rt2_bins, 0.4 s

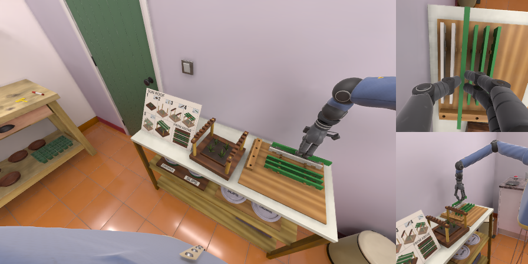R 807 -232 125, 1 0 -100, -100 3 -1, 4, tips 0 -13 175, 15 13 177, -15 13 177. Base. Camera 130 31 746, 63 33 -70, 46 -89 -1

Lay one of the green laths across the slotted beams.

0 121 169 183 127 127 125 255 128 128 128 128 128 128 128 128 128 128 128 128
